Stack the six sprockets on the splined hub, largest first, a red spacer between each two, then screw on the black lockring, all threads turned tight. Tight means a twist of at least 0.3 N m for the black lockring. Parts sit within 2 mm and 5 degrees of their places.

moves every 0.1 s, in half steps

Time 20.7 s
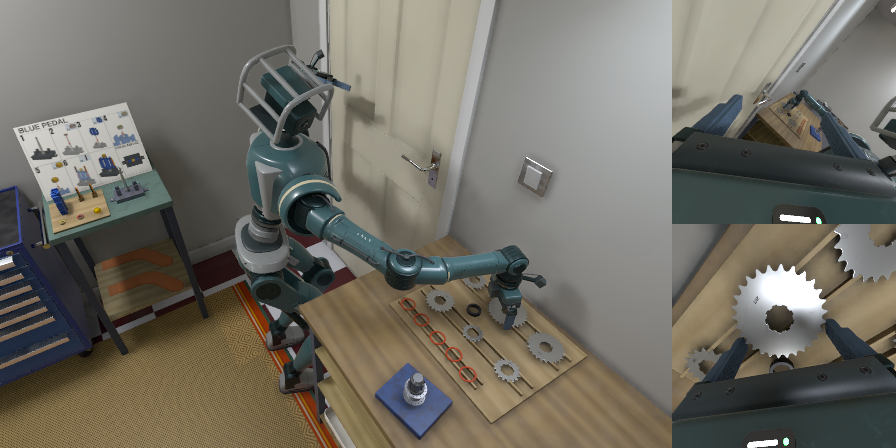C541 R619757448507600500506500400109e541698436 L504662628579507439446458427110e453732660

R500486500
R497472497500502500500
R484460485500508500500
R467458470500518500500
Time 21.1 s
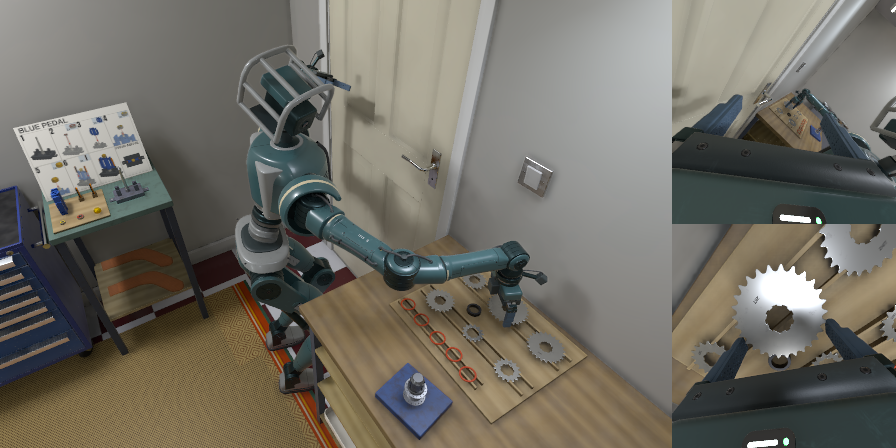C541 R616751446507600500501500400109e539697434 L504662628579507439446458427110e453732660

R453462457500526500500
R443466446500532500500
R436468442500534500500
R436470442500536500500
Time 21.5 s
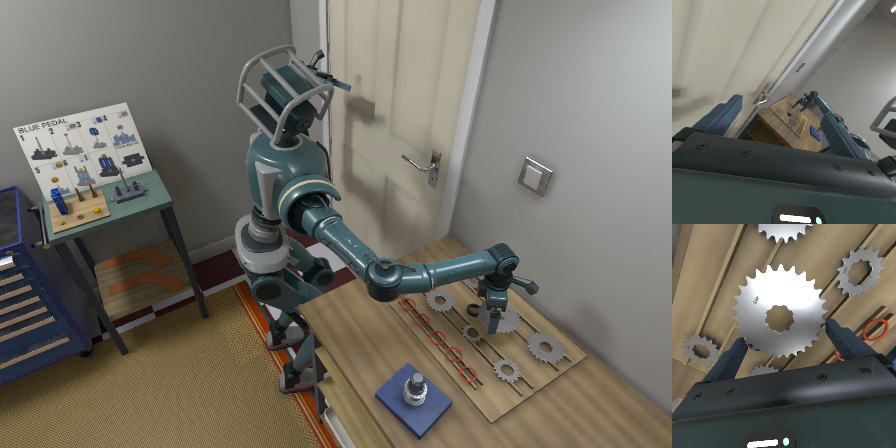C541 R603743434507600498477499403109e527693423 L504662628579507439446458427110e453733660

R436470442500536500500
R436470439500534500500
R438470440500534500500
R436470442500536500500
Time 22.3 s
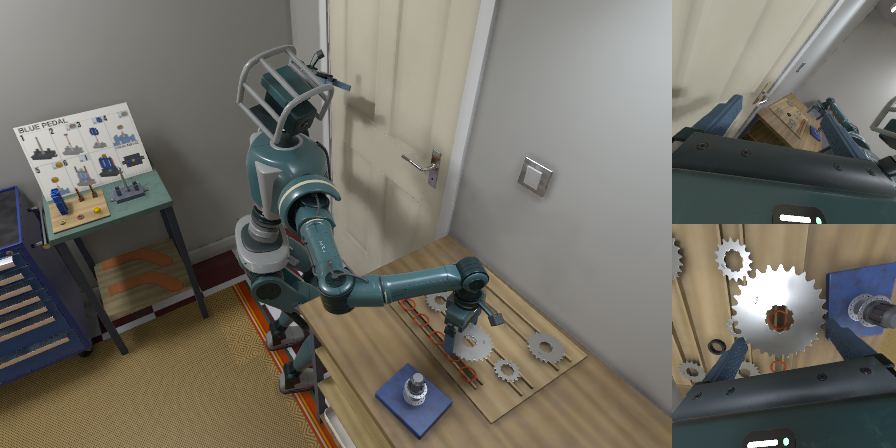C541 R575731408505600494430499429109e500688410 L504662628579507439446458427110e453733660

R447486451499528501500
R459494461500522500500e464500493
R476500476500514500500e478504496
R488504489
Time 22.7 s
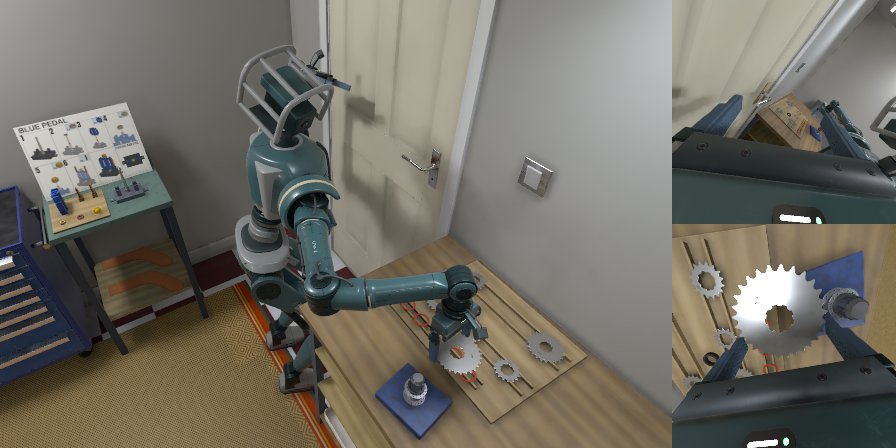C541 R568730400504600493420499440109e492687408 L504662628579507439446458427110e453732660

R496504496499502501500
hold
hold
hold
hold
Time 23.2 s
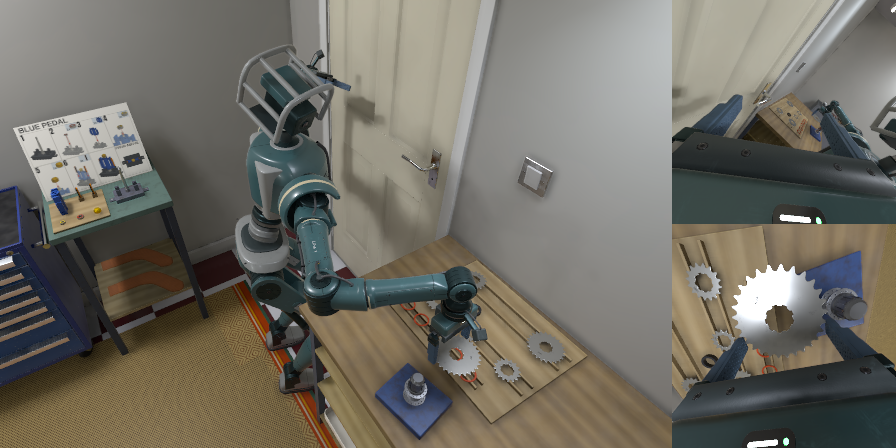C541 R567730400503600493420498440109e492687408 L504662628579507439446458427110e453733660

R487500495
R472502487
R453502478
R439504469
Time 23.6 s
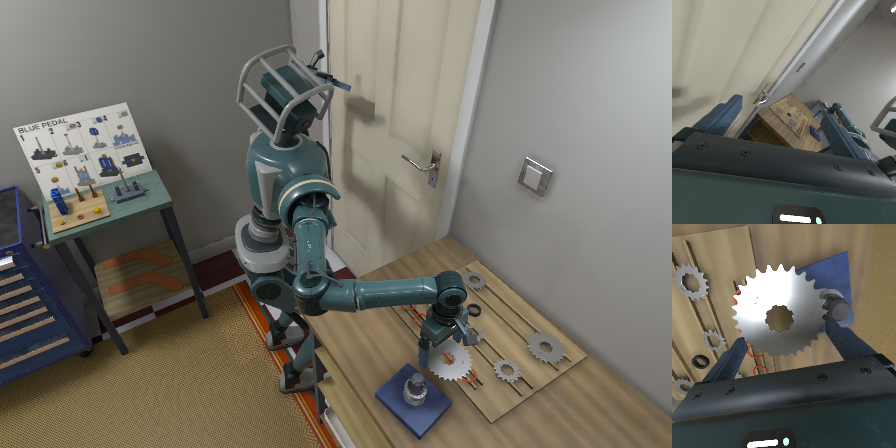C541 R560731396504600493420499440109e486686408 L504662628579507439446458427110e453733660

R428504463
R425504462e428500504
R436504469501500499500e445504504
R453506478e459502505
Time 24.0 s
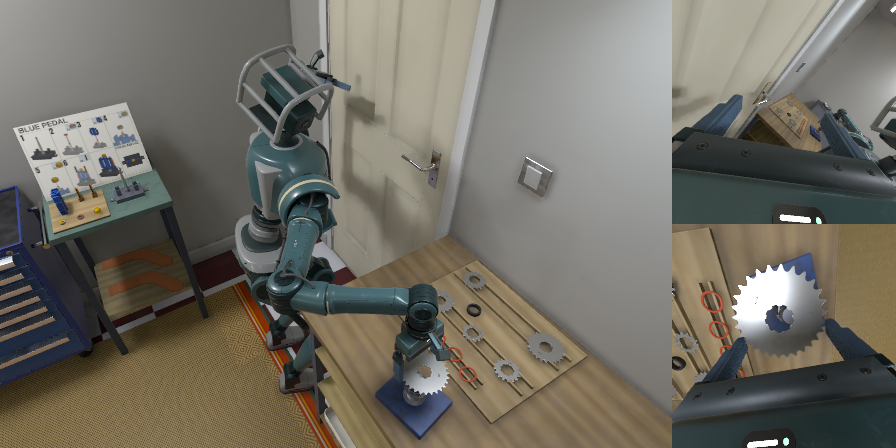C541 R545732389504600494420500440109e471686408 L504662628579507439446458427110e453733660

R475508487
R489508494
hold
hold
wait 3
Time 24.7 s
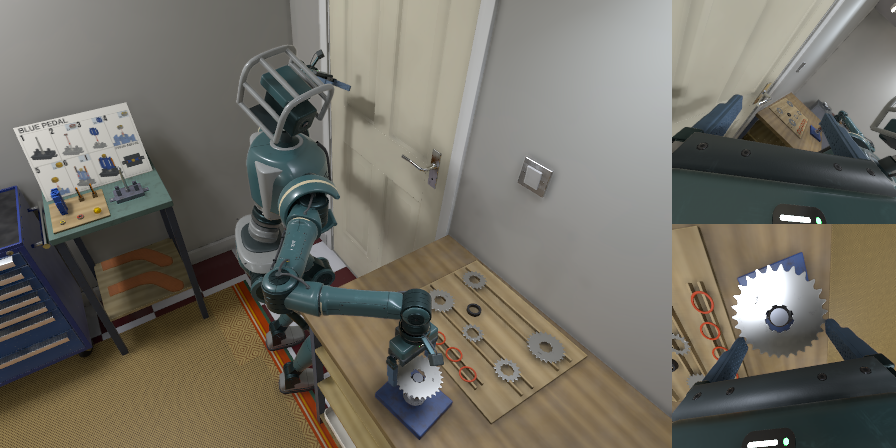C541 R543734388504600494420499440109e468686409 L504662628579507439446458427110e453732660

R500502500
R501506501499502501500
R503508500
R501510499
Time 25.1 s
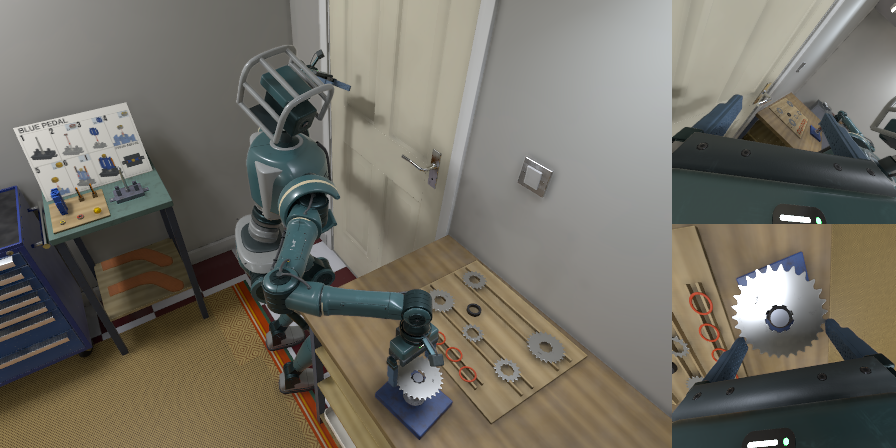C541 R543735388503600493420498441109e469686409 L504662628579507439446458427110e453732660

R500510500
R499510501
R500510500
R500510500
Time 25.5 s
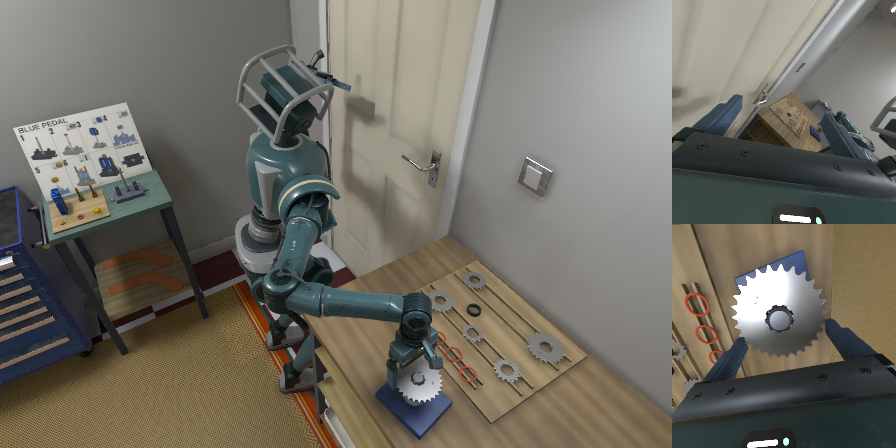C541 R543737388503600493420499441109e468686409 L504662628579507439446458427110e453732660

R500510500
R500510500
R500510500
R500510500
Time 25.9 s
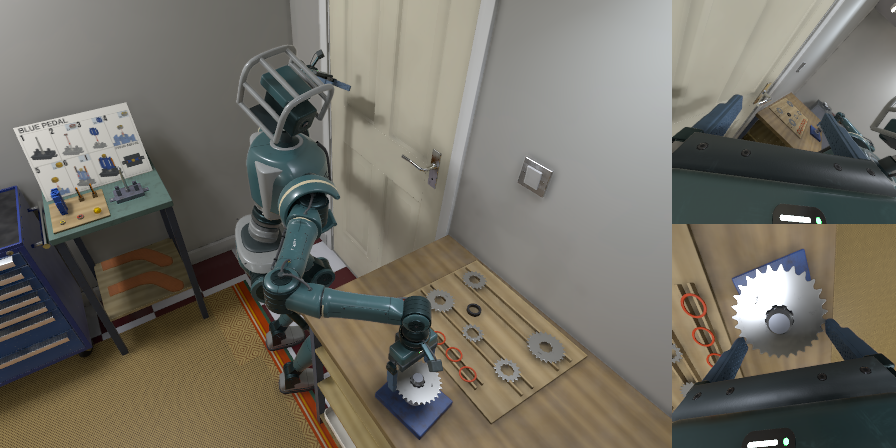C541 R543740388503600493420499441109e468686409 L504662628579507439446458427110e453732660

R500510500
R500510500
R500508500
R500508500
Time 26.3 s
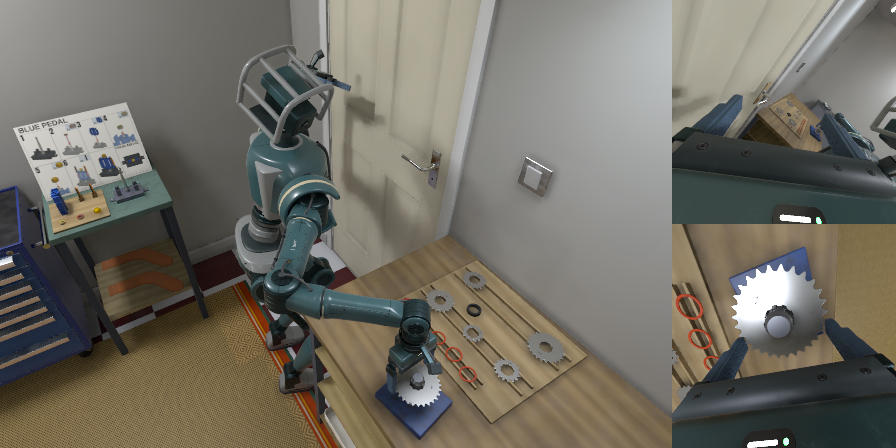C541 R543742388503600493419499441109e468686409 L504662628579507439446458427110e453732660

R500510500
R500510500
hold
hold
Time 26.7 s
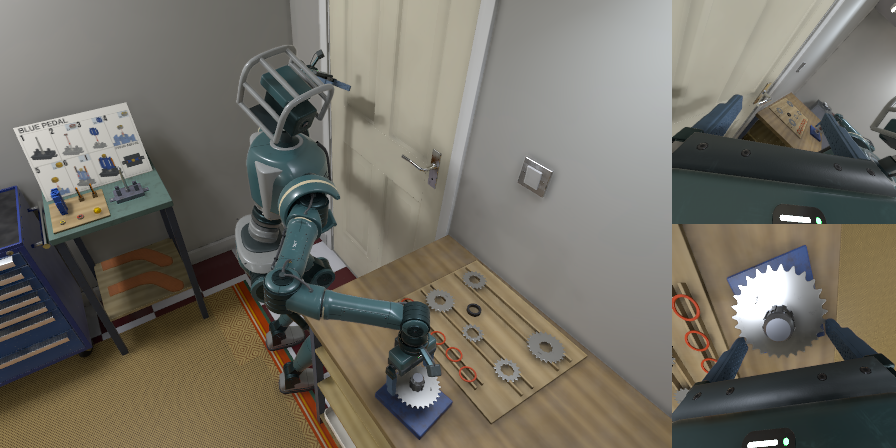C541 R543744388503600493419499441109e468686409 L504662628579507439446458427110e453732660

R500500500500500500510
hold
hold
hold
R497494506
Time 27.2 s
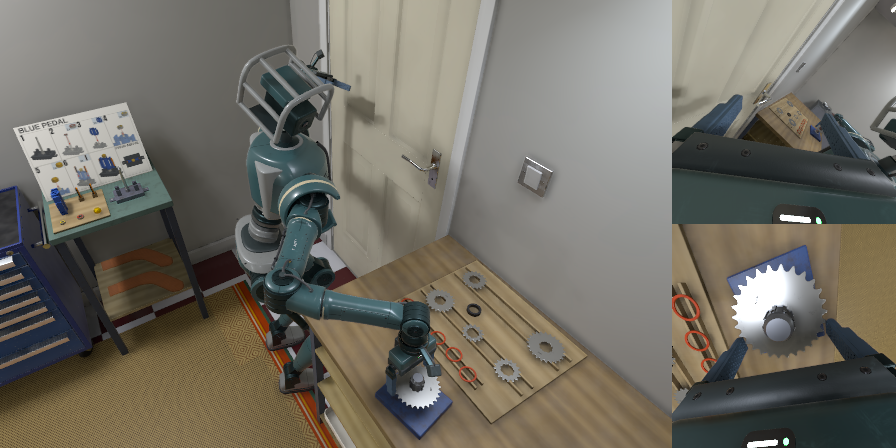C541 R543744388503600493419499441110e468686409 L504662628579507439446458427110e453732660

R492486510
R494480508e493504501
R497482503
R500490500
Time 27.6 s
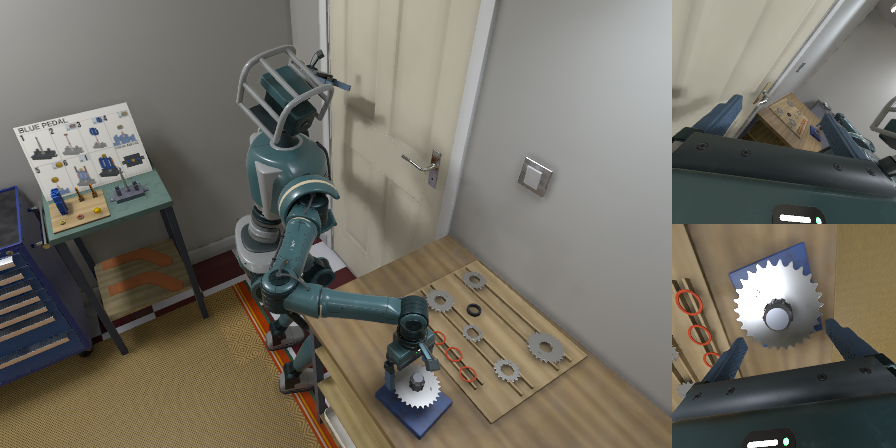C541 R542741389503600493419499441110e467686409 L504662628579507439446458427110e453733660

hold
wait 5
R499502501
hold
R500500500
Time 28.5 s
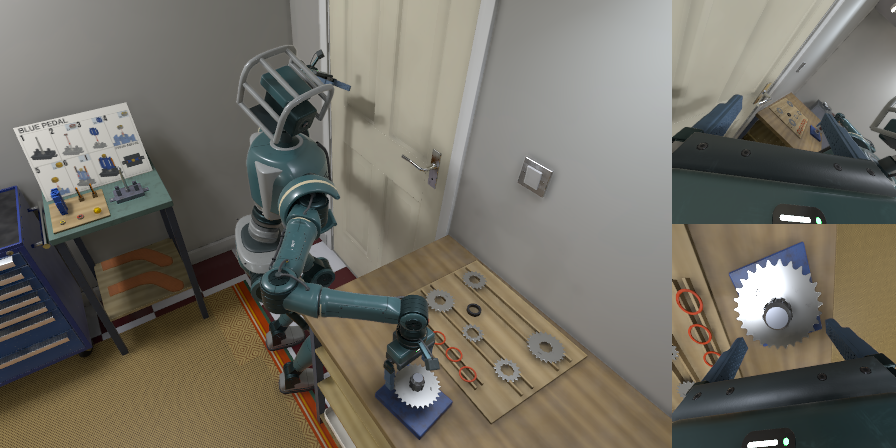C541 R542741389503600493420499441110e467686409 L504662628579507439446458427110e453732660

hold
R500492500500500500460
R500478500500500500460
R510464505497498497460
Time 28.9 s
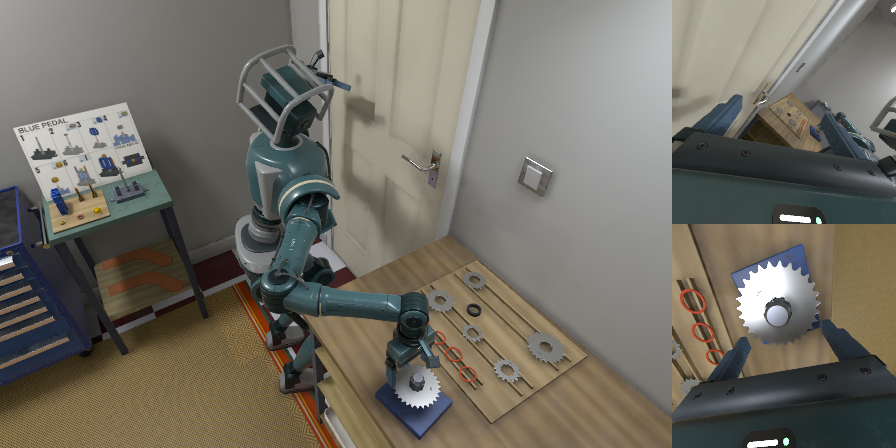C541 R542737389504600493420499441095e467686409 L504662628579507439446458427110e453732660

R526458514492494491460
R543468526487490485460
R558490534483488481468e511506498
R566512537478486479500e516510497
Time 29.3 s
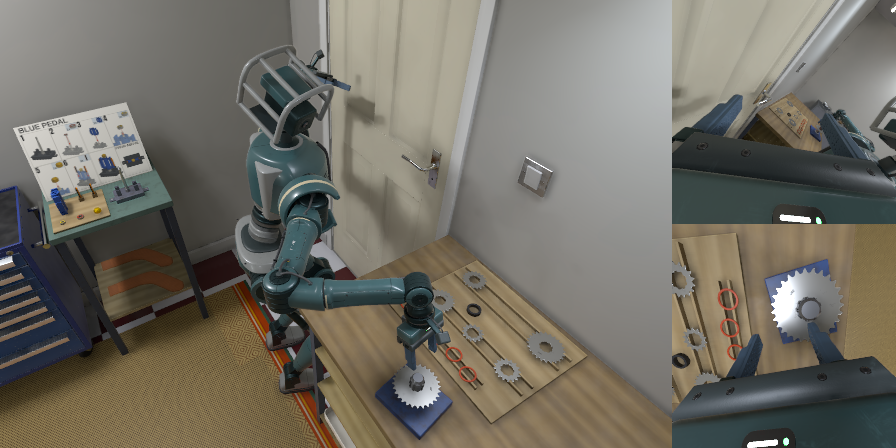C541 R553733395516597482424501434059e469686409 L504662628579507439446458427110e453733660

R567530539478484479500e519506497
R567538539480484478500e521502497
R566542540480484478500e527502497
R567542542479484476500e531506496
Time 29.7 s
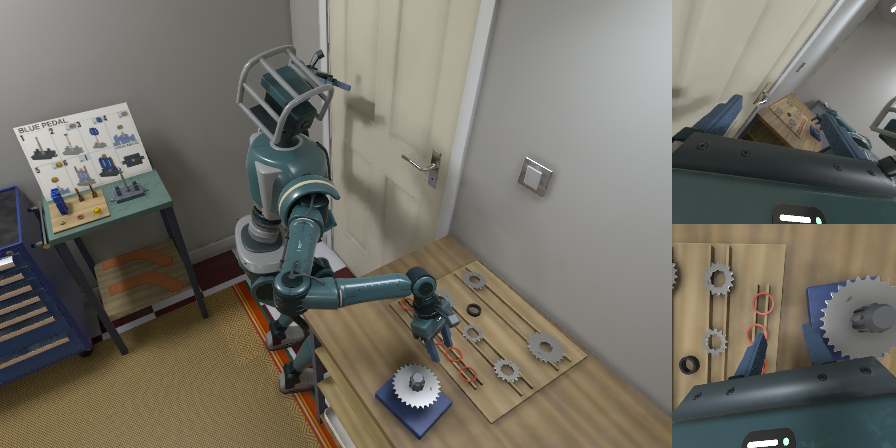C541 R567742404534589470433501426050e474687408 L504662628579507439446458427110e453733660

R565542541480486478500
R558540537483488481500
R544542528487490485500
R527532518491492490500
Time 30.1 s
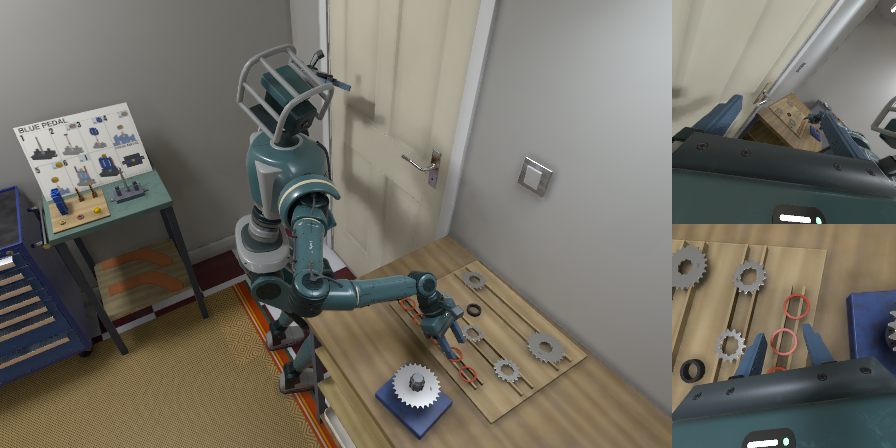C541 R579751411548579463439500420050e483688408 L504662628579507439446458427110e453733660

R512522508
R504512502
hold
hold
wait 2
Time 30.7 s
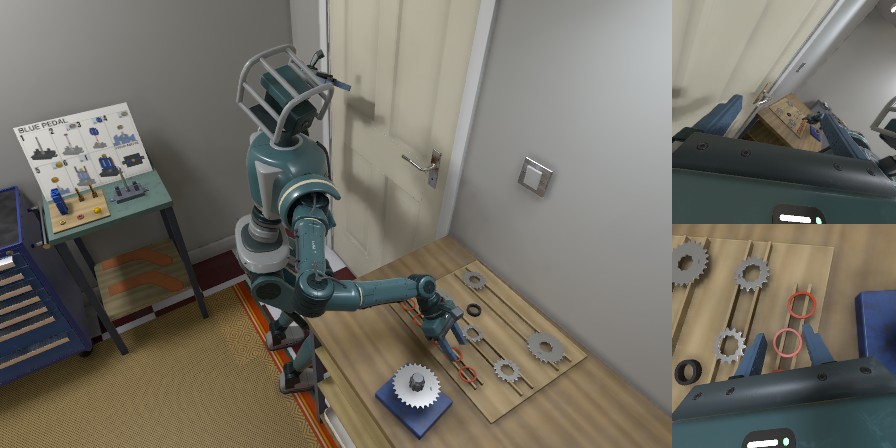C541 R580753412550578463440500420050e485688408 L504662628579507439446458427110e453733660

hold
R497510500
R494520500500500497500
R497520500
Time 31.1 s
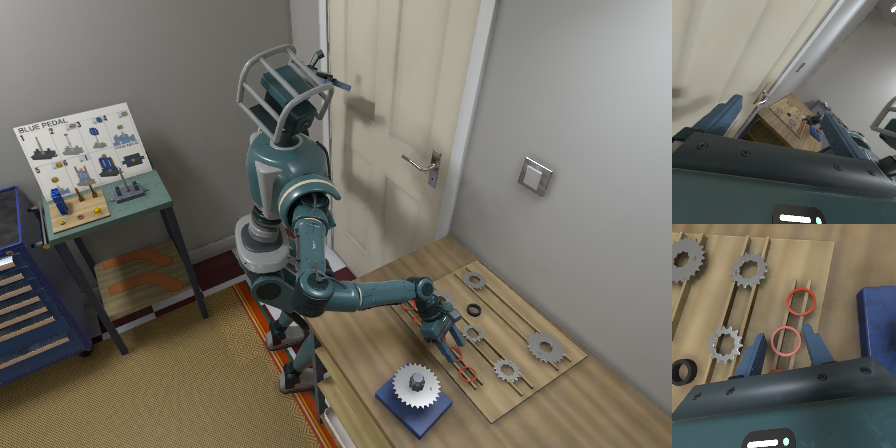C541 R579755412550578463440500420050e485688408 L504662628579507439446458427110e453732660

R500514500
hold
R500502500
hold
hold
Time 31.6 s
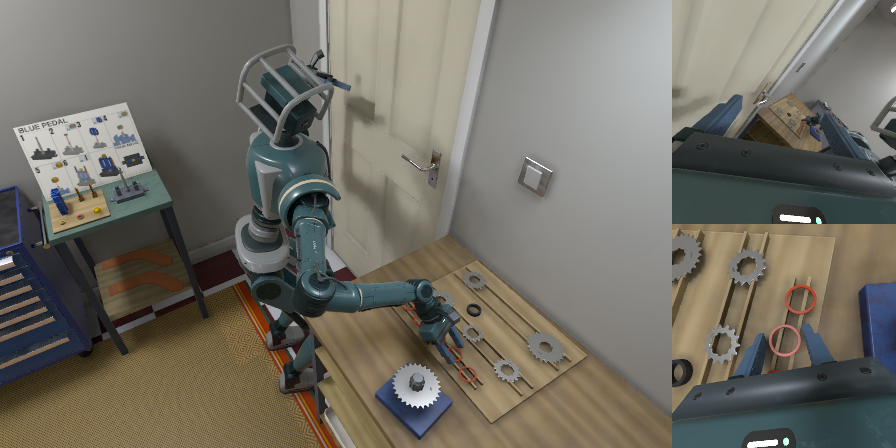C541 R579757412551578463440500420050e485688408 L504662628579507439446458427110e453732660

R500500500500498500491
hold
hold
hold
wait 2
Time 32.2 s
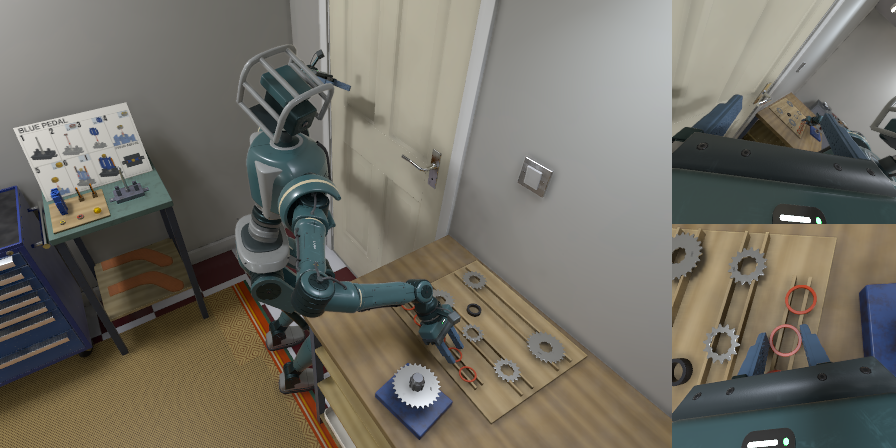C541 R579757412551578463441500419044e485688408 L504662628579507439446458427110e453732660

R500486500
R499472499500502500500
R485456487
R470444470500504500500
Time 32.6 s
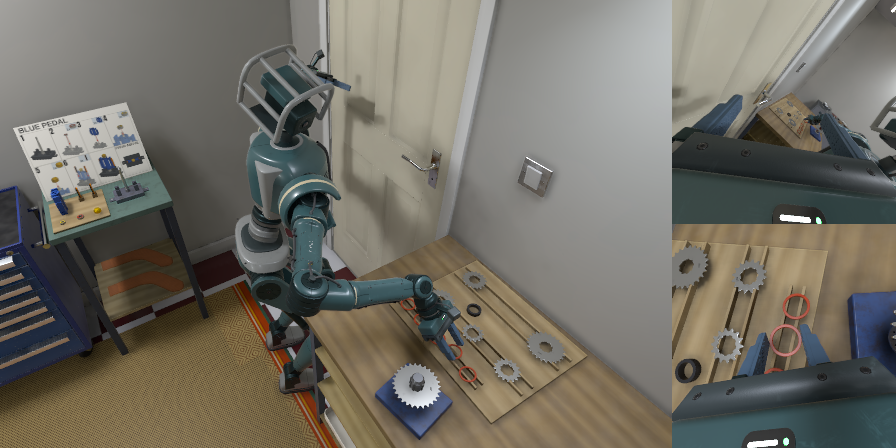C541 R577749409550578462440500420044e482687408 L504662628579507439446458427110e453732660

R455440457500508500500
R443440446500508500500e423496508
R438442440500508500500e422500512
R436444439500510500500
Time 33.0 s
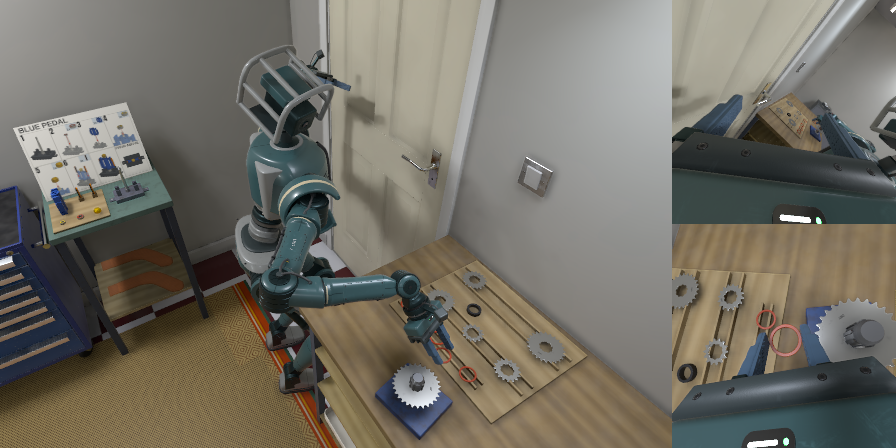C541 R564736398548578459435501424044e466686409 L504662628579507439446458427110e453733660

R435456437500510500500
R432470434499510501500
R438486440500510500500
R450498454500508500500
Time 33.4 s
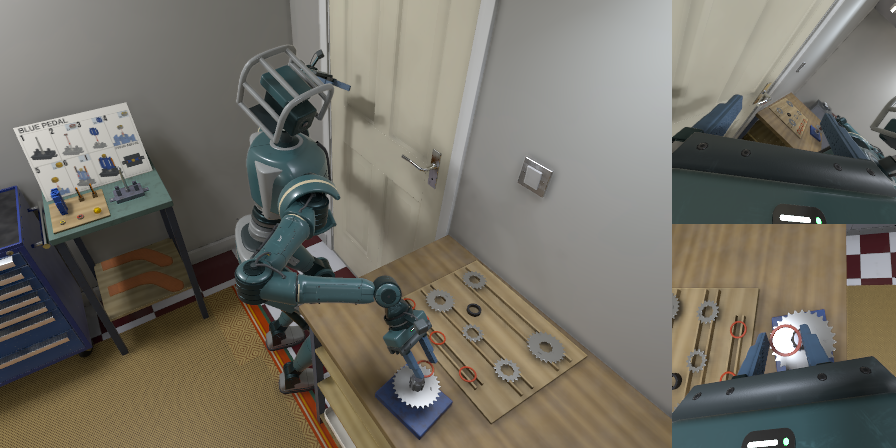C541 R551731385545578456430501429044e452684413 L504662628579507439446458427110e453732660

R470504470e474504510
R487506485e490508504
R495504494
R499502499500502500500
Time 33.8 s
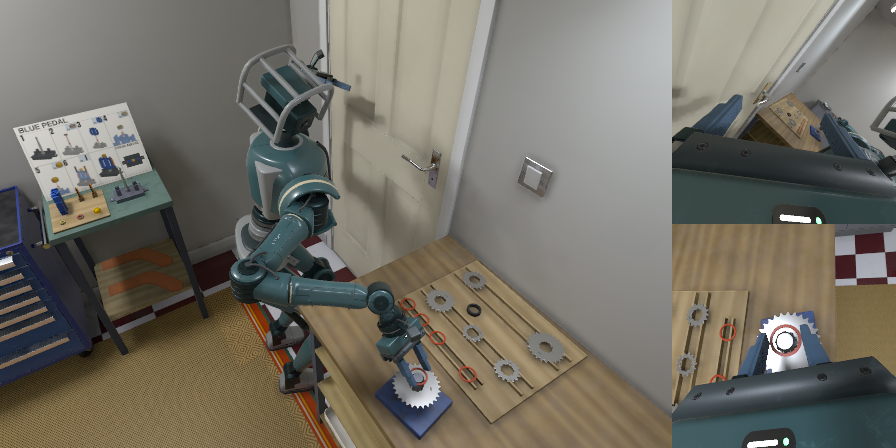C541 R548732381544578456429500430044e449684415 L504662628579507439446458427110e453733660

hold
R501500501
hold
hold
R501508501
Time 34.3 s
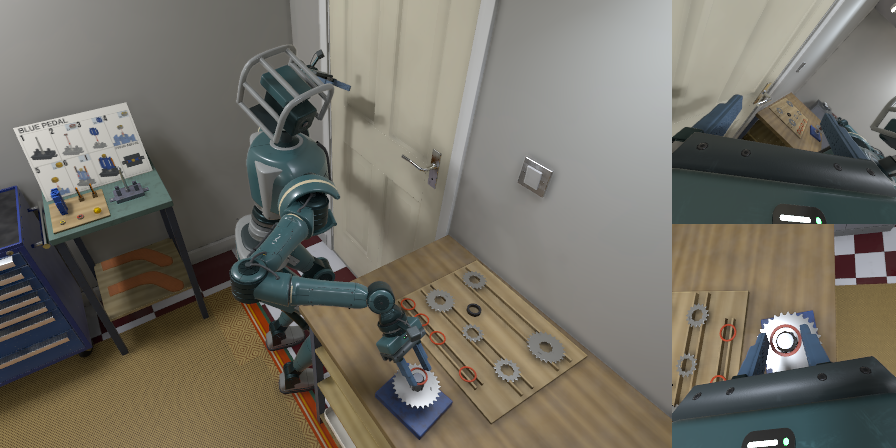C541 R548732382544578455428500430044e449684415 L504662628579507439446458427110e453733660

R503516503501500501500
R503520503
R500520500
R500520500
